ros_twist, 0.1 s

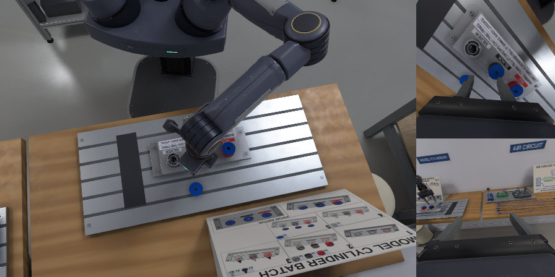R 237 -497 274, 91 30 -30, 31 -95 -2, 110. L 551 191 65, 0 0 -100, -84 54 0, 52. Base. Camera 759 202 876, -32 1 -95, -10 99 4

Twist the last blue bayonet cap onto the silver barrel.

right_twist: {linear: {x: 0.000, y: 0.000, z: 0.000}, angular: {x: 0.00, y: 0.00, z: 0.00}}
right_gripper: {position: 0.110}
left_twist: {linear: {x: 0.098, y: -0.005, z: -0.007}, angular: {x: 0.00, y: 0.02, z: 1.60}}
left_gripper: {position: 0.055}
cmd_vel: {linear: {x: 0.000, y: 0.000}, angular: {z: 0.00}}
